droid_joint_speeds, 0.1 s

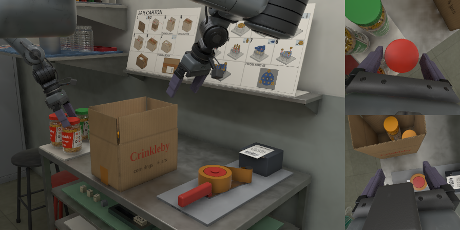R joints 62 51 -68 110 -68 0 58, 455 -128 330, 5 53 -85, 100 -10 0, 94. L joints 76 77 -124 101 -22 2 -122, 390 402 144, 27 -33 -91, -77 -63 0, 88. Torso joints 661. Base. Camera -354 -757 525, 74 62 -26, 64 -77 1

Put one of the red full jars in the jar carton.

[0.00, 0.00, 0.00, 0.00, 0.00, 0.00, 0.00, 0.00, 0.00, 0.00, 0.00, 0.00, 0.00, 0.00, 0.00, 0.28, 0.000, 0.000, 0.000, 0.00]
